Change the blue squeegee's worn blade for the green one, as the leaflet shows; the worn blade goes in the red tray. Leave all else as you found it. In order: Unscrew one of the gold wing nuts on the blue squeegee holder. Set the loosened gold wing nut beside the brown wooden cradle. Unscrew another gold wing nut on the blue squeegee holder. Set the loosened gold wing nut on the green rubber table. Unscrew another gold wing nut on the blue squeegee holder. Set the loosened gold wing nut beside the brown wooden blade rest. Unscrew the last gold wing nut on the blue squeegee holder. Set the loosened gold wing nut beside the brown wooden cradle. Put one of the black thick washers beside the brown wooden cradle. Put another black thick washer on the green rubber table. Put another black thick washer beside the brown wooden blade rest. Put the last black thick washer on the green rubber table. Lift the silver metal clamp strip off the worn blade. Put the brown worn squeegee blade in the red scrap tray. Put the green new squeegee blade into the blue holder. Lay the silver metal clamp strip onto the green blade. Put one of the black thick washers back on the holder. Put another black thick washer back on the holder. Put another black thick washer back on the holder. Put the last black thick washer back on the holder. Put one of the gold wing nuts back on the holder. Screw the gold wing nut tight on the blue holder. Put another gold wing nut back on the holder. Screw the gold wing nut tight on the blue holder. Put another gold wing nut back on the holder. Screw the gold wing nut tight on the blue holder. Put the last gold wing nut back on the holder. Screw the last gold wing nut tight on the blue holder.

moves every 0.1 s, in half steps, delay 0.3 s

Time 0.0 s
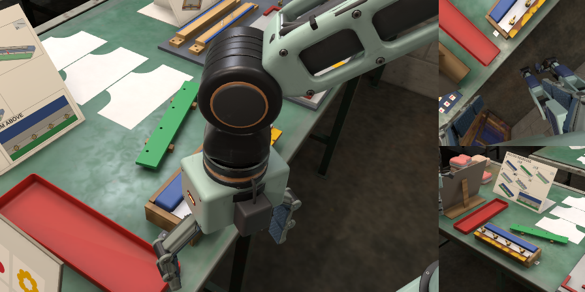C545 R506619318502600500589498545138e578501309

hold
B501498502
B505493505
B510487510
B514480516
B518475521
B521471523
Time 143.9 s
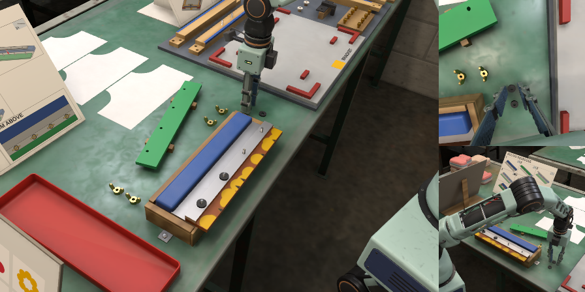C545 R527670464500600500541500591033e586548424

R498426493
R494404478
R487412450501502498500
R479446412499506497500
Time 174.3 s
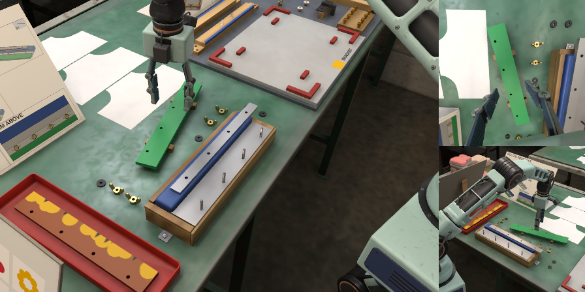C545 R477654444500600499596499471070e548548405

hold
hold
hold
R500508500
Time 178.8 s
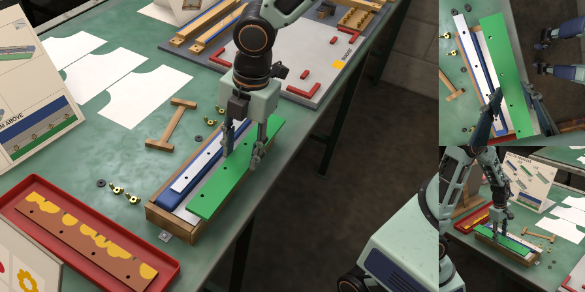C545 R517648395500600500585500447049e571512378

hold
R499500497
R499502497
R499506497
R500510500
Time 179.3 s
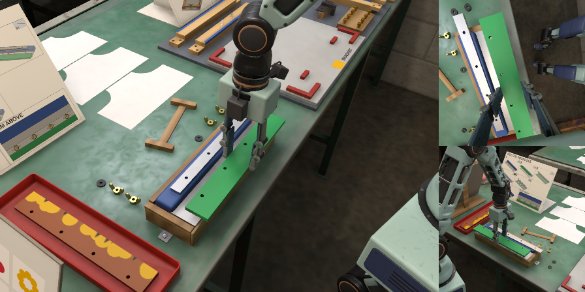C545 R517649395500600500585500447049e571512378

R500510500
R500510500
R498512499
R500510500
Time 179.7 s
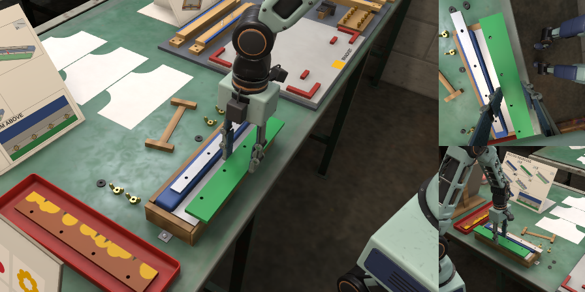C545 R517650395500600500585500447049e570512378

R500510500
R500510500
R500510500
R500510500
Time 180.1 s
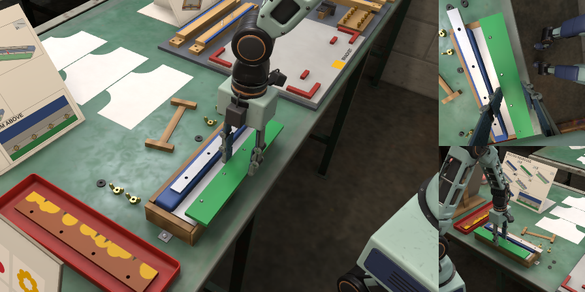C545 R517653395500600500585500447049e569514379

R500510500
R500510500
R500510500
R500508500
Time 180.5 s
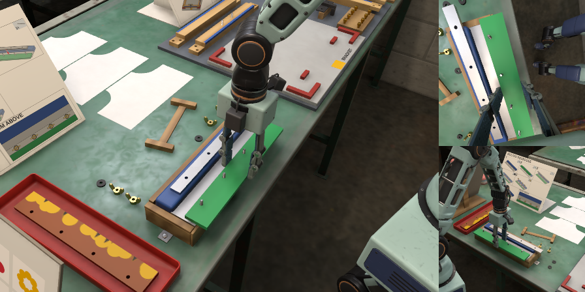C545 R517655395500600500585500447049e567515380

R500504500
hold
hold
R501502498500500500515
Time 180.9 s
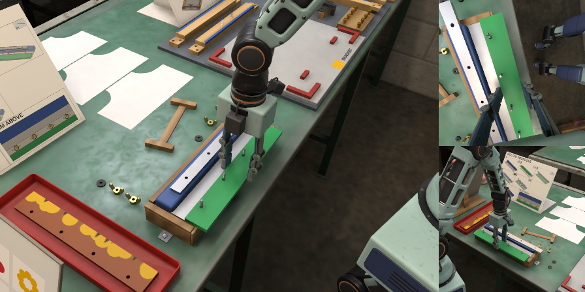C545 R517657395500600500585500447049e566516381

hold
R500502500
hold
R500488500
R500464500
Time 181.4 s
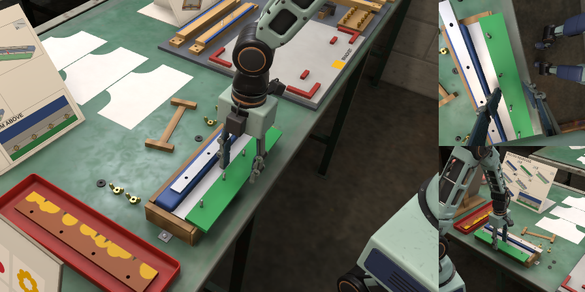C545 R517658394500600500585500447064e566516381

R496446505500500500476
R489444517
R474458544
R454478572e488522541
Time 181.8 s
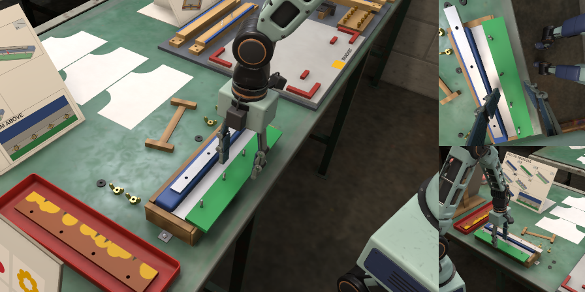C545 R517652395500600500585500447064e568514380

R452504578
R464526559
R481528531
R494514510
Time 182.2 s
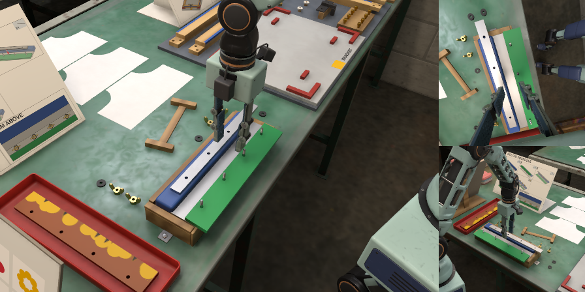C545 R509645406500600500585500447040e570514382

hold
R500500500
R500500500
R500504500
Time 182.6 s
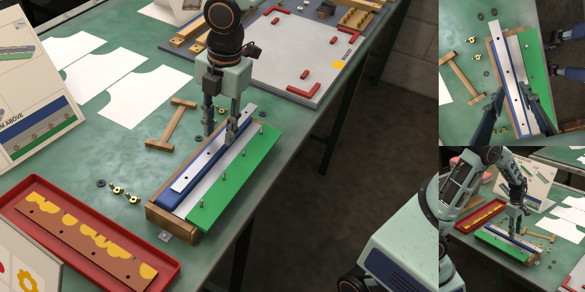C545 R506649412500600500585500447040e565520388

R501508498
R501516498
R501520498
R501520498
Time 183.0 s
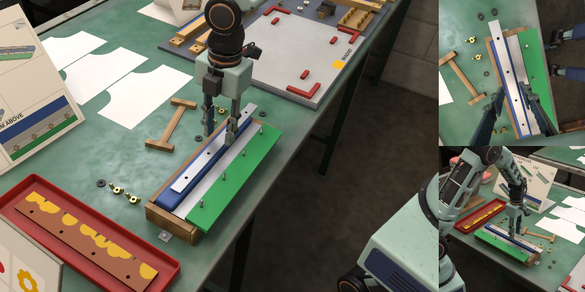C545 R506650412500600500585500447040e565519388

R500514500
hold
R500502500
R500500500500500500460
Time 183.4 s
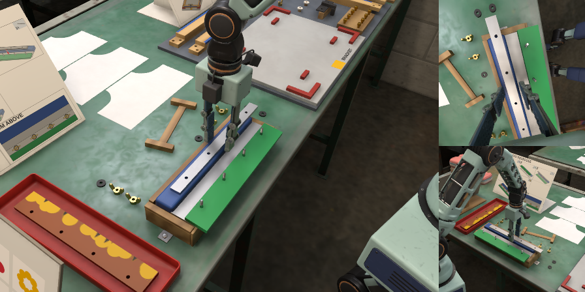C545 R506654412500600500585500447040e564521389

hold
hold
hold
hold
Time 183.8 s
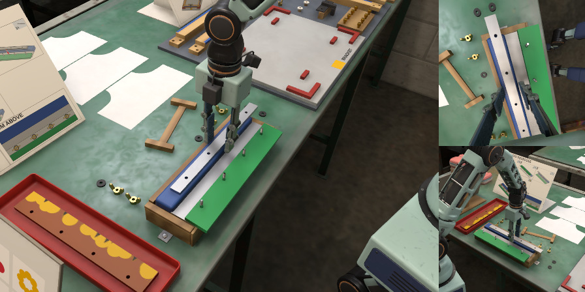C545 R506654412500600500585500447036e563521390

hold
hold
hold
R500496500
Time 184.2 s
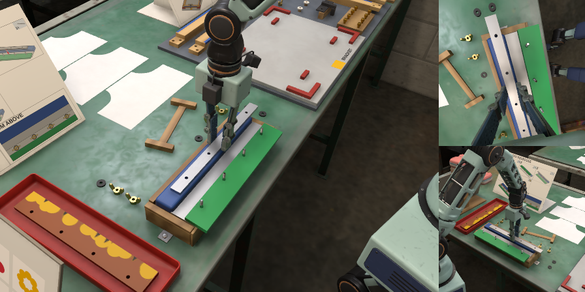C545 R506654412500600500585500447023e563521390

R501488498
R505468493
R509452482
R525456454
R538474429
R534498434
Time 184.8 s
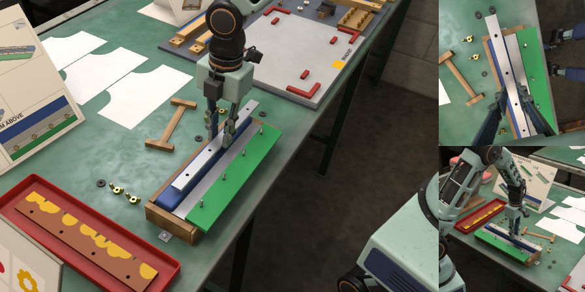C545 R507650411500600500585500447023e565520388

R521516457
R510520480
R502514494
R500506500
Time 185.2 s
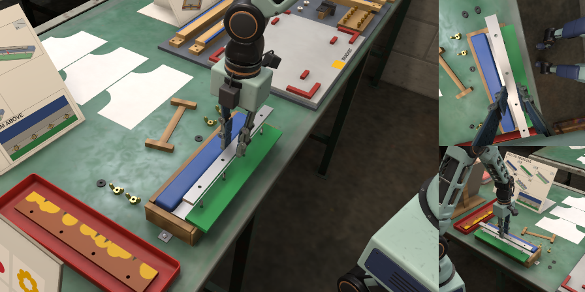C545 R513646398499600501585501447023e571512379

hold
hold
hold
R501502498
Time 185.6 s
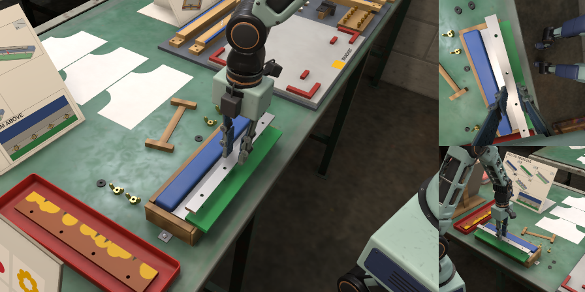C545 R514649397500600500585500447023e569513379

R499504497
R500506500
R500508500
R500510500
R500512500
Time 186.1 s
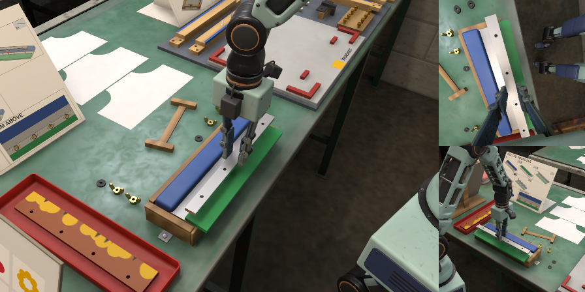C545 R514649396500600500585500447023e569513379

R500512500e496506509
R500510500e498506510
R500510500
R500510500
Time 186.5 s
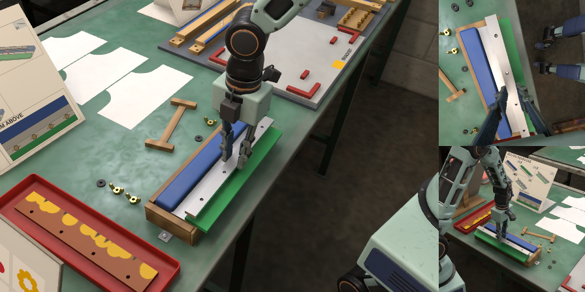C545 R514652396500600500585500447023e568514380

R500510500
R500510500
hold
hold
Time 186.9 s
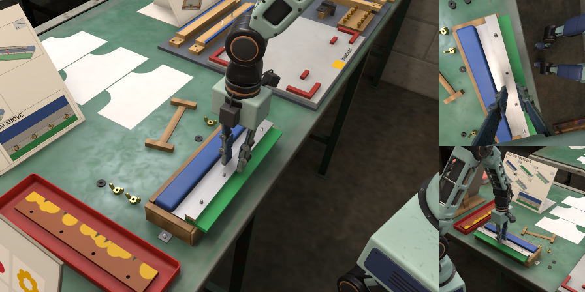C545 R514654396500600500585500447023e567515382

R500502500500500500514
hold
hold
hold
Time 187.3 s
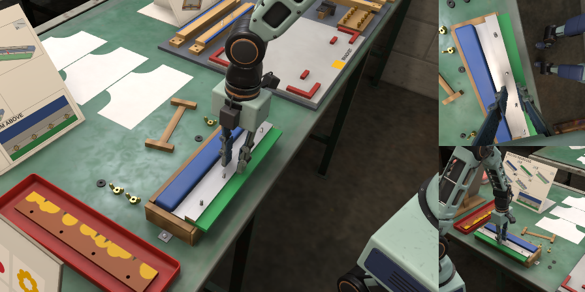C545 R514655396500600500585500447024e566516382

hold
R500490500
R500478500500498500497
R492462499500492500500
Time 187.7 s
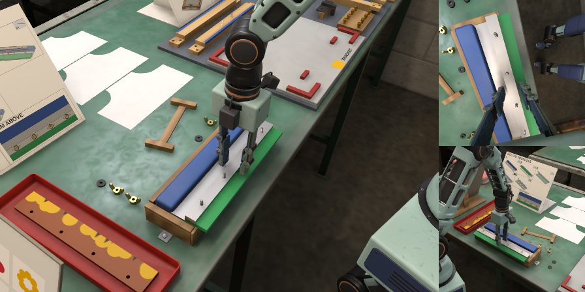C545 R514656396500600500585500447037e566516382

R478452500500484500500
R442458499500456500500
R406474498500426500500
R386490496500412500500
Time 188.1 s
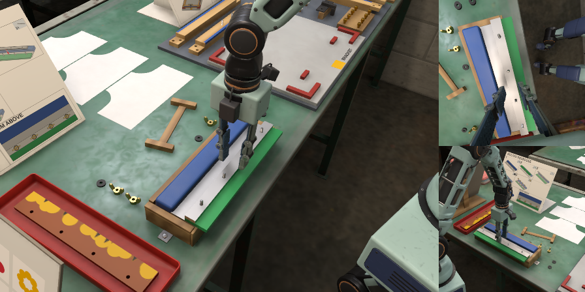C545 R513649396500600500587500451034e568514381

R381498496500408500500e441560548
R379500498499404502500
R379500498499404502500
R379500496499406502500
